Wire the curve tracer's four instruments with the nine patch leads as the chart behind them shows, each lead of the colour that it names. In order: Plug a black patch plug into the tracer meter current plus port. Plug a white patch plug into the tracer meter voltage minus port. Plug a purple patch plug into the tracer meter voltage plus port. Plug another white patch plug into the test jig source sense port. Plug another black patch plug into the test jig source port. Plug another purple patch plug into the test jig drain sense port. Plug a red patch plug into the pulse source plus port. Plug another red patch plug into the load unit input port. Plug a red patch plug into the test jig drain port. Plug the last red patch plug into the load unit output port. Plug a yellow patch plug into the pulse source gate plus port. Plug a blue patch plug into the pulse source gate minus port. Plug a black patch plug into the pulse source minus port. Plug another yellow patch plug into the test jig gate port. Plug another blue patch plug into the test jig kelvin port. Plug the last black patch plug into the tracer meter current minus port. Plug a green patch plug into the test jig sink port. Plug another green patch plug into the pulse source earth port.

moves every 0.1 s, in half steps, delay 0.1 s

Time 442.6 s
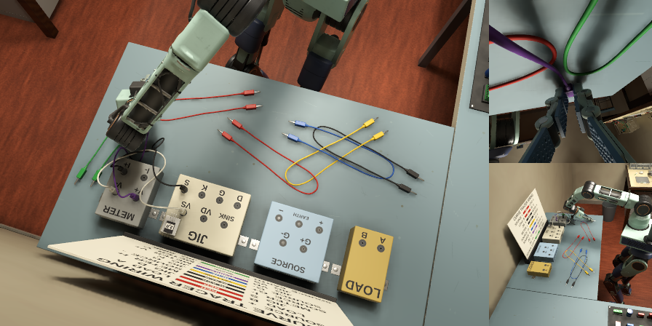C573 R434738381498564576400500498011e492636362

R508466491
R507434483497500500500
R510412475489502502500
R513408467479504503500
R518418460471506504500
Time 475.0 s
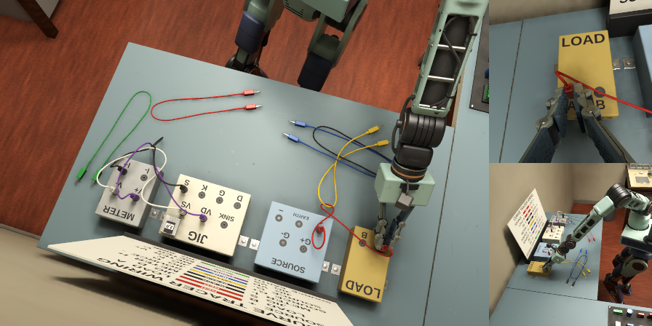C573 R573723274495577436400501509011e577607380

hold
hold
R500498500499500501515
hold
hold
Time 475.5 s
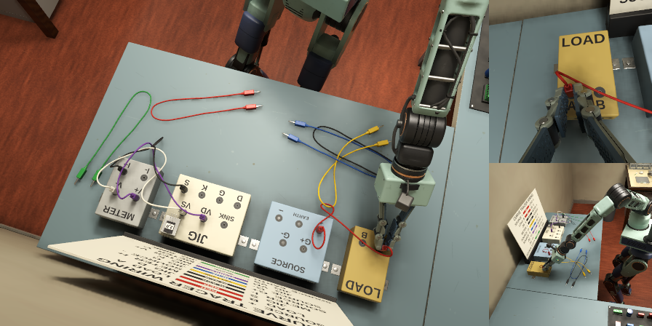C573 R573723274494576436400500510013e577607380

hold
R501488513
R501462534
R494444553504502496500
R482442570512508489500
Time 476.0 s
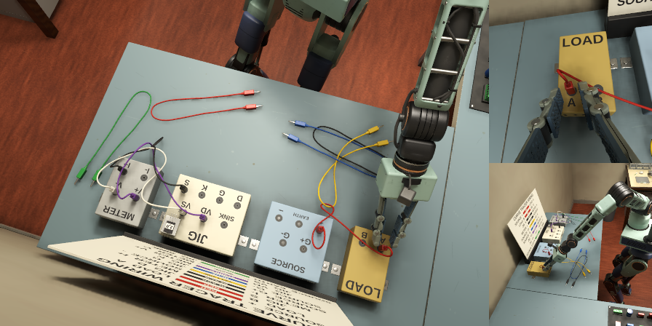C573 R573719277494576435400500510026e577603383

R469454571518516484500
R465470563522520480500e481456536
R459484556524520479500e476466521
R455490551525520477500
R452494551525522477500
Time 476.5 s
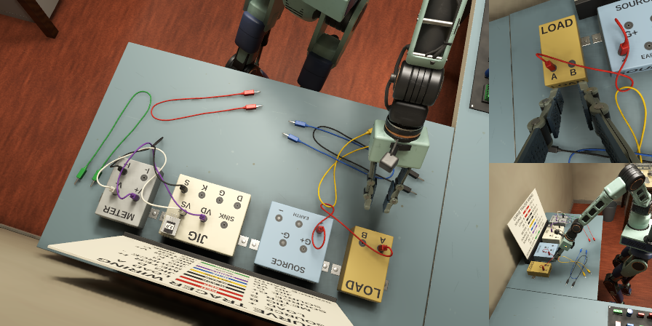C573 R565708295499586448404513523026e571588394

R452498551525522477500
R452500548523520477500
R448502547524520476500
R448504547525520477500
R449504545524520479500
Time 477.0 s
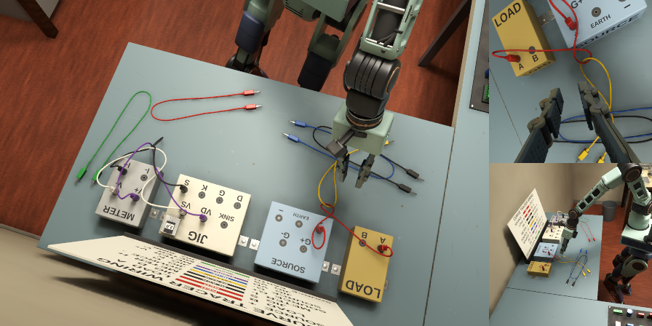C573 R552708308511594468414525545026e559582393

R451504547524520479500e468502483
R448504547525520477500e469508477
R449506545525520477500e463510474
R448504544523520477500e460510474
R449504545523520477500
